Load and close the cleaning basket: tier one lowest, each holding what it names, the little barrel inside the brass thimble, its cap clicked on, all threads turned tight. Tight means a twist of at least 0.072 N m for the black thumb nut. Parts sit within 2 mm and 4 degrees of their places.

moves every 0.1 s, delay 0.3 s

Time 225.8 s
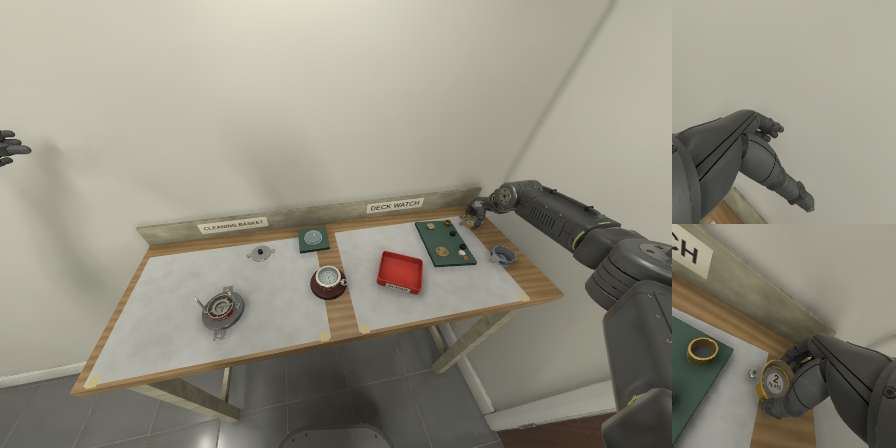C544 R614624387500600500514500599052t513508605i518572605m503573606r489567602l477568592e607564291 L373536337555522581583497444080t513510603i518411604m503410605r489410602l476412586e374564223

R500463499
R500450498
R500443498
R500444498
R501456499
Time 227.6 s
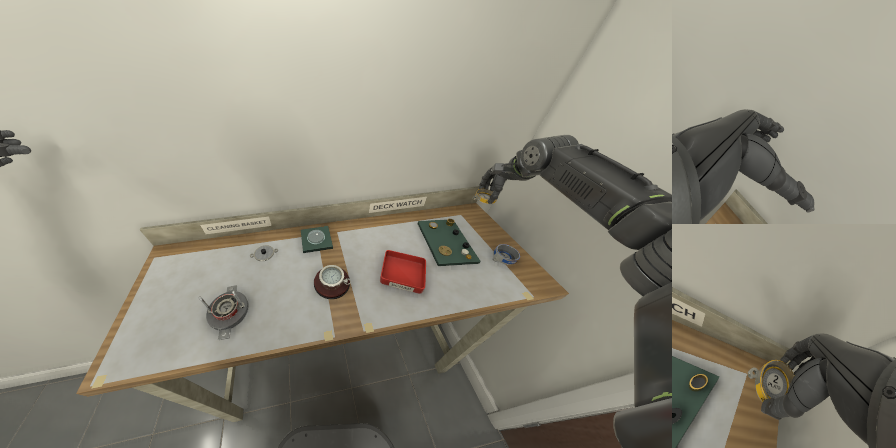C544 R613598387499600500514500599052t513508605i518572605m503572606r489567602l477568592e608553288 L372535337554523581583498445080t513510603i518411604m503410605r489410602l476412586e371564223

B495532500
B498515500
hold
hold
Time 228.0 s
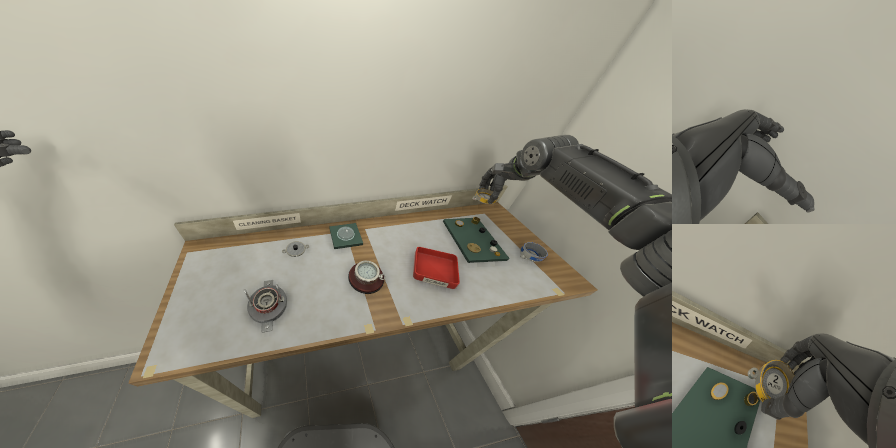C544 R615596387501600500514500599052t513508605i518572605m503572606r489567602l477568592e612554289 L373537337555522581583496444080t513510603i518411604m503410605r489410602l476412586e376564223

hold
hold
hold
hold
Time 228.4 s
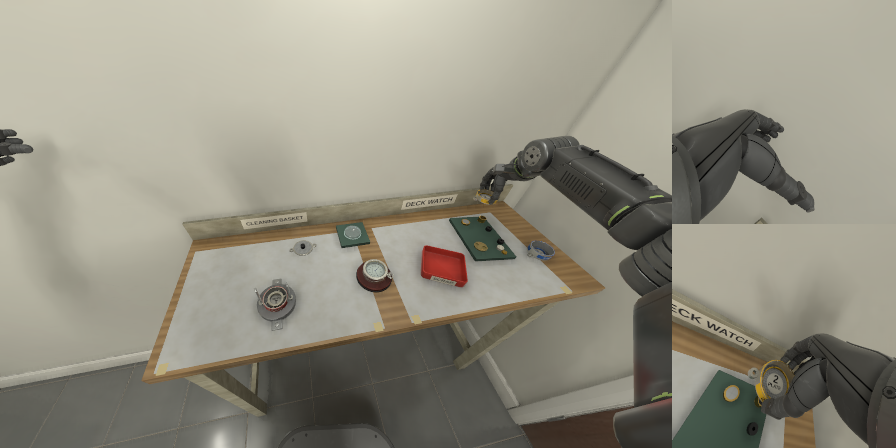C544 R615597387500600500514500599052t513508605i518572605m503572606r489567602l477568592e610554289 L374536337555523581583497444080t513510603i518411604m503410605r489410602l476412586e373564223

Rt500516498m501494499
hold
hold
hold
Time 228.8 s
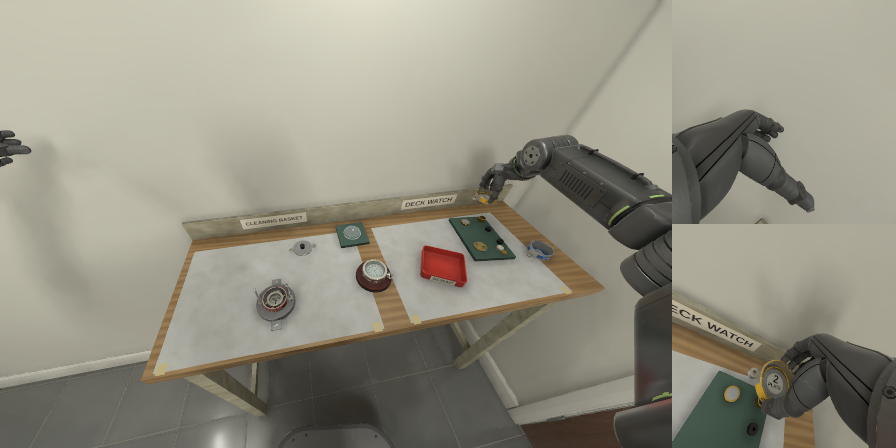C544 R615596387500600500514500599052t513508605i518572605m503572606r489567602l477568592e611554289 L373536337555522581583497444080t513510603i518411604m503410605r489410602l476412586e374564223

hold
R491499494502500499500
R481499489504500498500
R465498480509500497500
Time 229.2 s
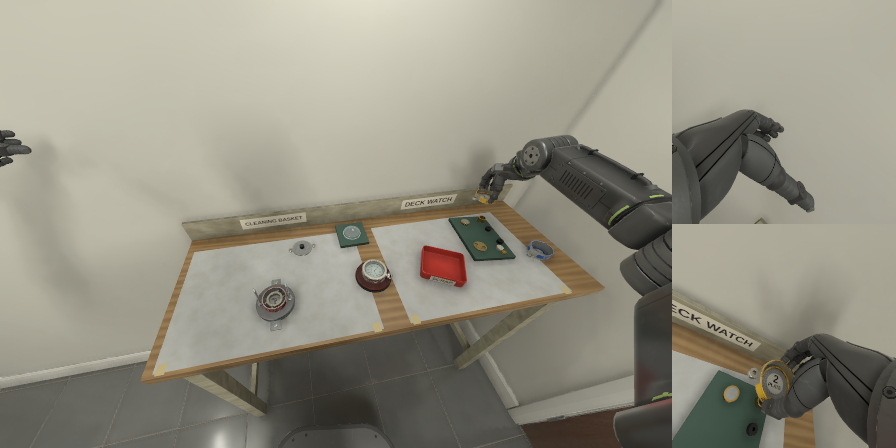C544 R614597387500600500514500599052t513508604i518572605m504573606r489567602l477568592e610554289 L373536337555522581583497444080t513510603i518411604m503410605r489410602l476412586e374564223

R452497473513499497500
R442498467517499496500
R437498465519499496500
R435499464521499497500
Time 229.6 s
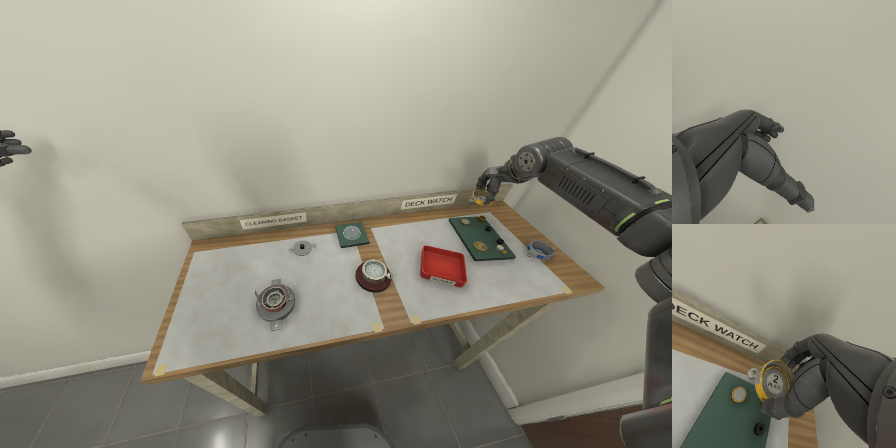C544 R609597384502600504514495599052t513508604i518572605m504573606r489567602l477568592e614554284 L373536337555522581583497444080t513510603i518411604m503410605r489410602l476412586e374564223

R434498464522498499500
R434498464522498501500e504510492
R434498464521497502500
R435498464519497504500
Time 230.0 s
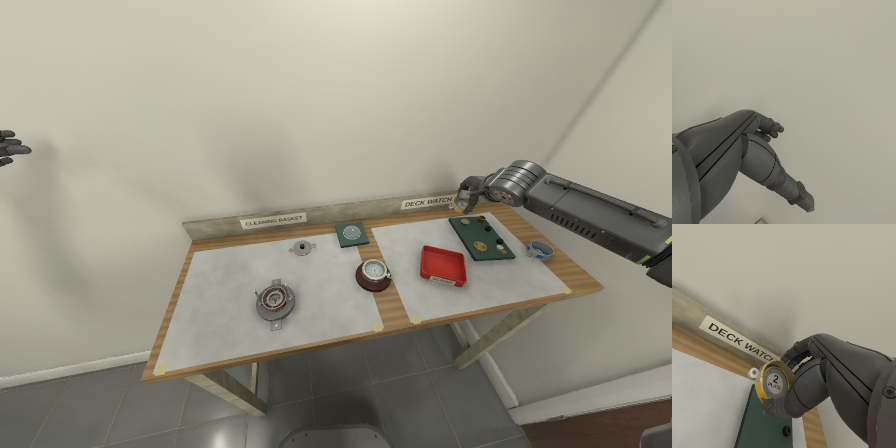C544 R590596374508597525512474596052t513508604i518572605m504573606r489567602l477568592e621556275 L373536337555522581583497444080t513510603i518411604m503410605r489410602l476412586e374564223

R435498465516497506500
R436498466511497508500
R439498468505497508500e481513525
R451498474501497507500
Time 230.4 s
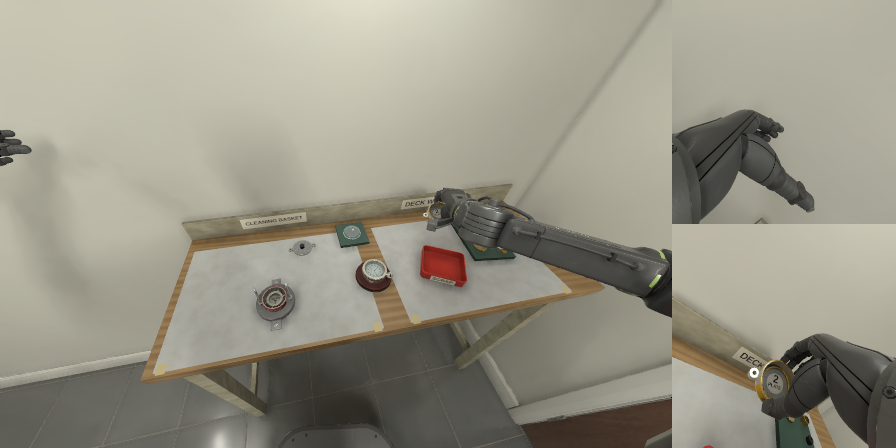C544 R568595363506588548510452587052t513508604i518572605m504573606r489567602l477568592e621559273 L373536337555522581583497444080t513510603i518411604m503410605r489410602l476412586e374564223

R464498481499497505500
R475499486498498504500
R479499488498498503500e488491516
R476499488498498503500e486467524
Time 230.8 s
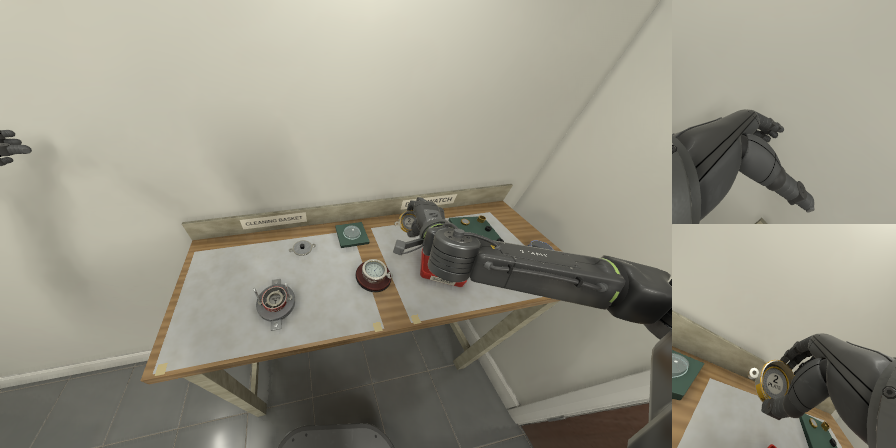C544 R547594353497583556512445582052t513508604i518572605m504573606r489567602l477568592e616564280 L373536337555522581583497444080t513510603i518411604m503410605r489410602l476412586e374564223

R474498488498497503500e476430533 Le500501501
R470498484494498503500t502516498i499491499e458405538
R464496480489499503500e447408535
R455496475484499502500e438425530
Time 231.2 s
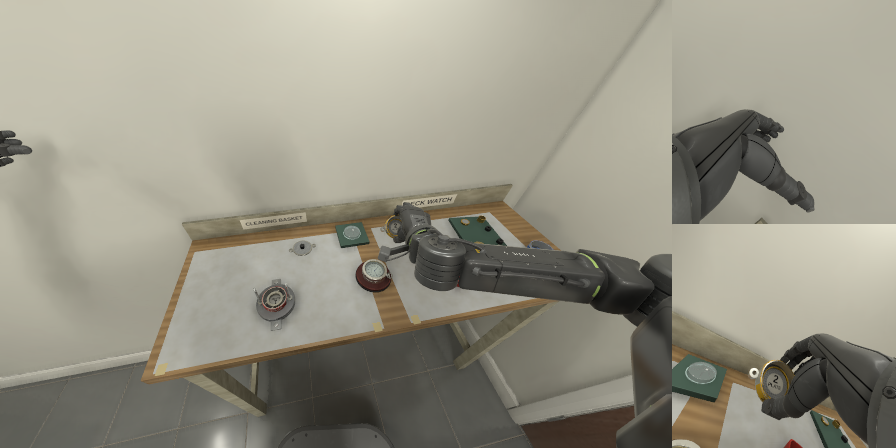C544 R538594349492584554512447584052t513508604i518572605m504573606r489567602l477568592e612562286 L373536337555522581583497445080t513510603i518411604m503410605r489410602l476412586e374564223

R446497472481499501500e432438524
R440498471479498499500e424443518
R437500470478498497500e418445510
R436502470478498495500e416452502
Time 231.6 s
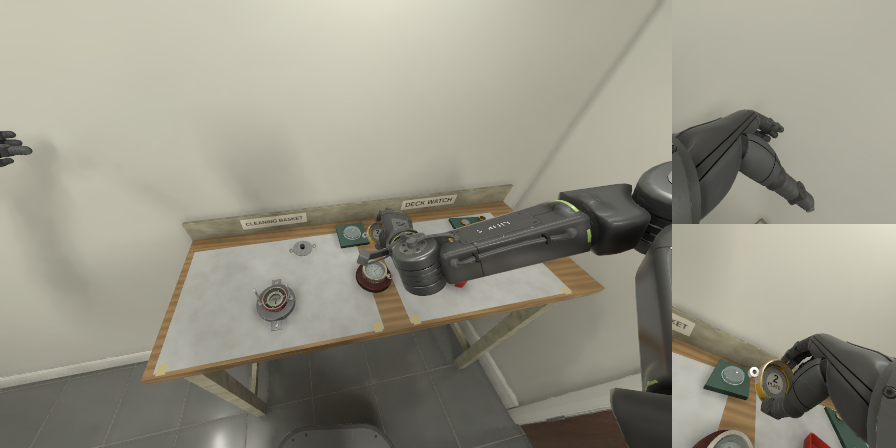C544 R526594343487588546512456589052t514508604i517572605m504572606r489566602l477568592e598535298 L373537337555522581583497445080t513510603i518411604m503410605r489410602l476412586e374564223

R436505469479499493500t499516499e420469501
R438509469481499493500e428488502
R442512470484499493500
R452513475488499494500
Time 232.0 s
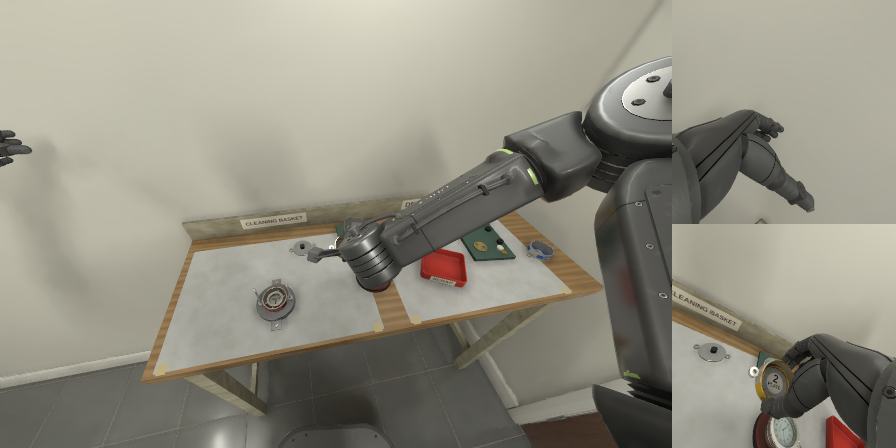C544 R505594333489597523510478597052t514508604i517572605m504572606r489566602l477568592e571516302 L373536337555522581583497445080t513510603i518411604m503410605r489410602l476412586e374564223

R465511481492500496500
R479507488496500497500e479514505
R491503494498500499500e491510504
hold
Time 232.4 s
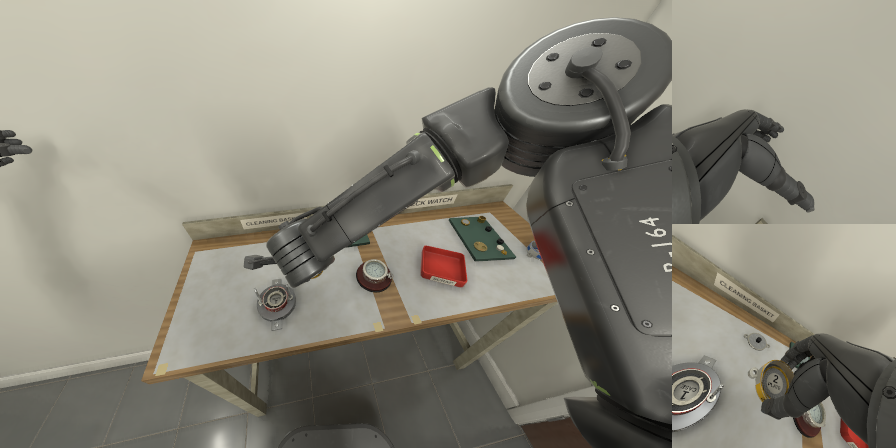C544 R486598323498600504508496600052t513508605i517572605m504572606r489566602l477568592e549514303 L373536337555522581583497445080t513510603i518411604m503410605r489410602l476412586e374564223

R501500499
hold
hold
hold
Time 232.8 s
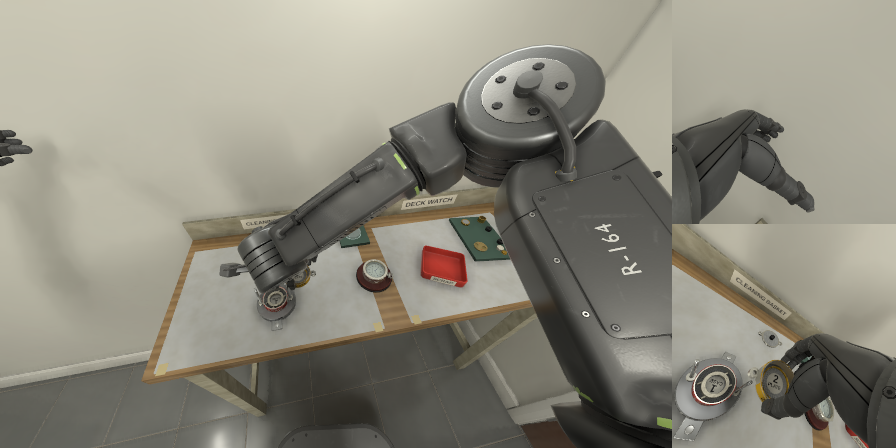C544 R480600320500600500508500600052t513508605i517572605m504572606r489566602l477568592e544518304 L373536337555522581583497444080t513510603i518411604m503410605r489410602l476412586e374564223

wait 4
R502499500
hold
hold
hold
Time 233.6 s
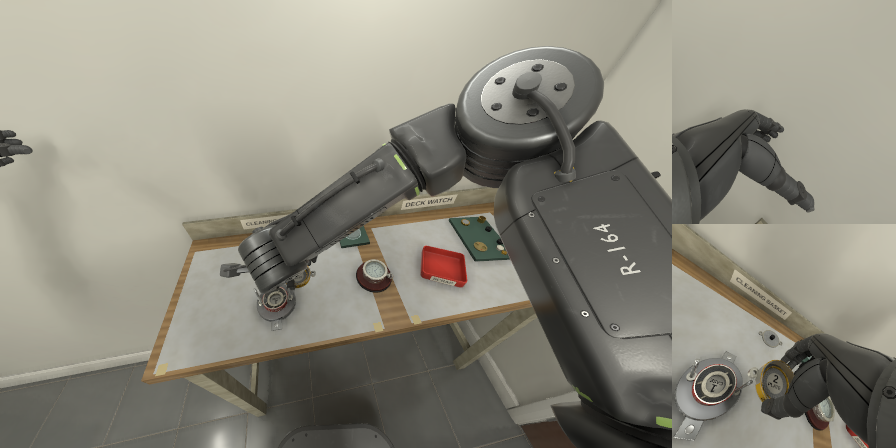C544 R480600320500600500508500600052t513508605i517572605m504572606r489566602l477568592e544518304 L373536337555522581583497444080t513510603i518411604m503410605r489410602l476412586e374564223

R500499499
R494500497e496509503
R487501495e492517506
R479503493500499500500e486524508
R473503492e480524506
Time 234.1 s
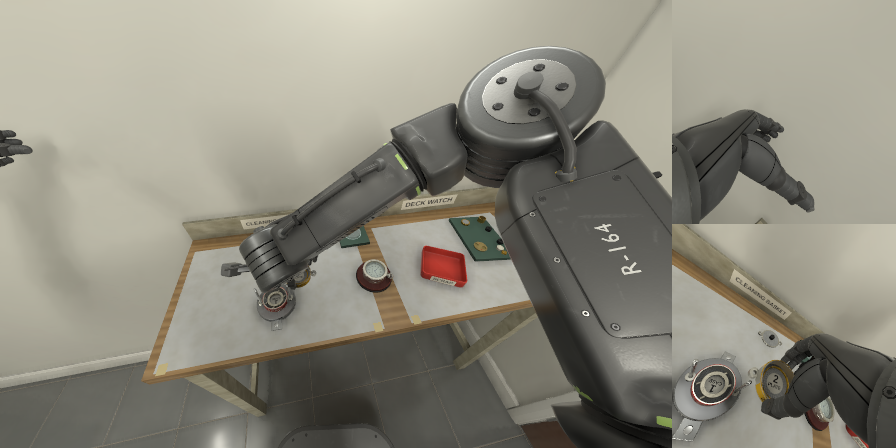C544 R481600320500600500508500600052t513508605i517572605m504572606r489566602l477568592e544518304 L373536337555522581583497444080t513510603i518411604m503410605r489410602l476412586e374564223

R472504492
R474504492
R480504494
R486505495
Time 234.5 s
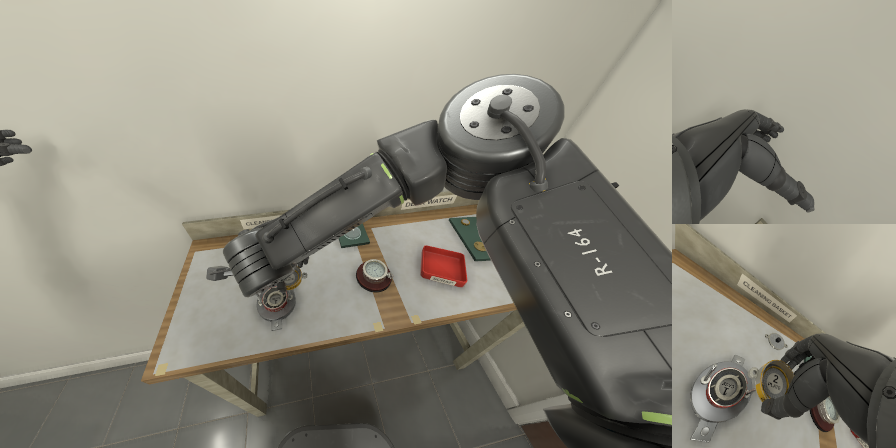C544 R474601318500600500507500600052t513508605i517572605m504572606r489566602l477568592e540524306 L373536337555522581583497444080t513510603i518411604m503410605r489410602l476412586e374564223

hold
hold
hold
hold
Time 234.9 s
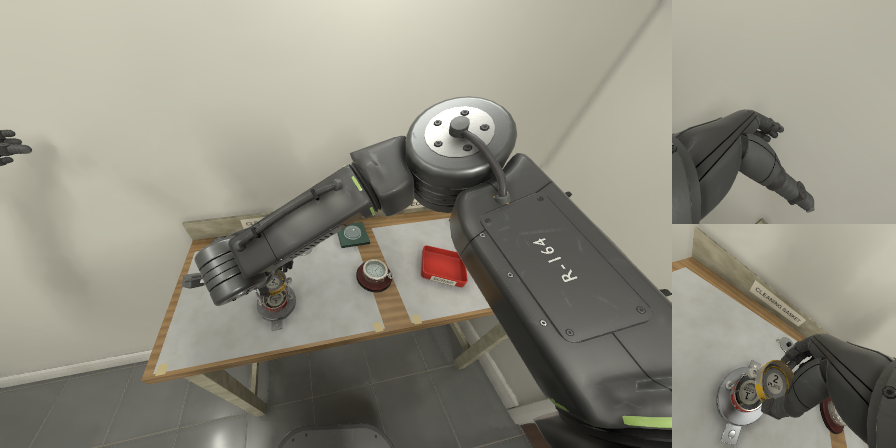C544 R467602317500600500507500600052t513508605i517572605m504572606r489566602l477568592e534527306 L373536337555522581583497445080t513510603i518411604m503410605r489410602l476412586e375564224

R501501499
R501503499
R501504500
R501505500
R501505500
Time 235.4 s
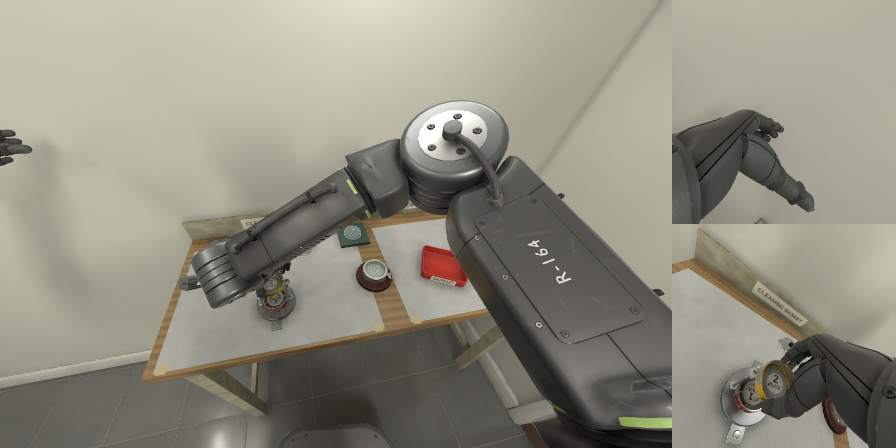C544 R466603316500600500507500600052t513508605i517572605m504572606r489566602l477568592e533528306 L373536337555522581583497444080t513510603i518411604m503410605r489410602l476412586e374564224

R501506499
R502507499
R501506499
R501506499
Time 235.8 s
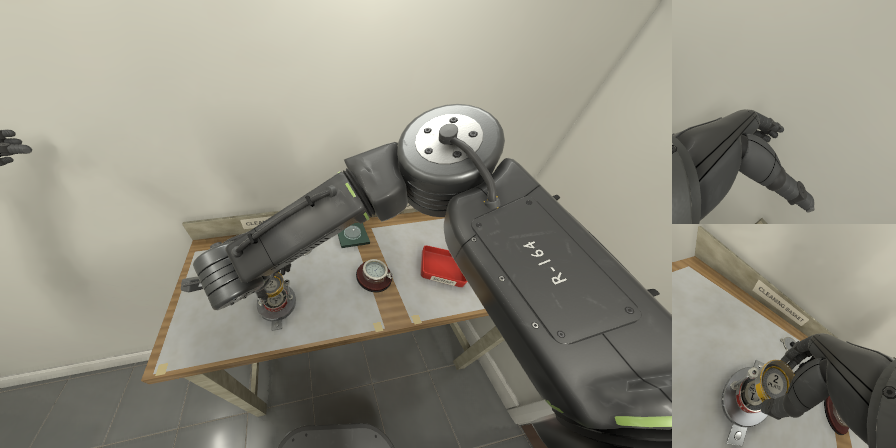C544 R466605316500600500507500600052t514507605i517572605m504572605r489566602l477568592e532529306 L373536337555522581583497444080t513510603i518411604m503410605r489410602l476412586e374564224

R501506499
R502506499
R502506499
R502506499
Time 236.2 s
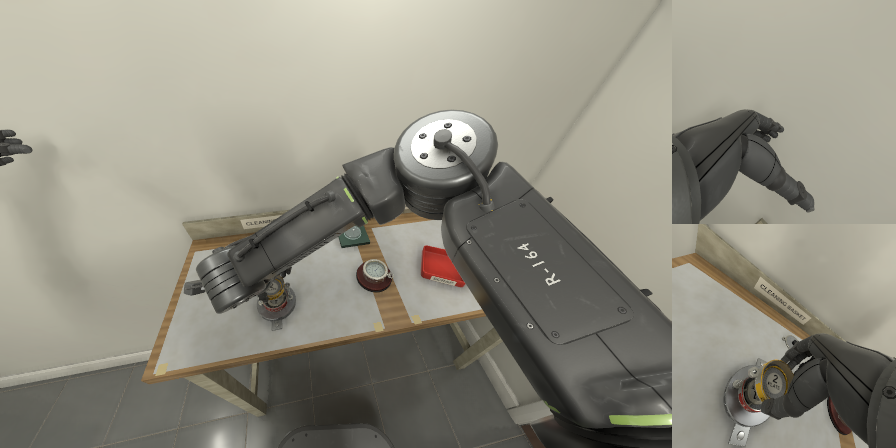C544 R466607316500600500507500600052t514507605i517572605m504572605r489566602l477568592e532530306 L373536337555522581583497444080t513510603i518411604m503410605r489410602l476412586e375564224

R501506499
R501506500
R501506500e499509502
R502505499e499509502
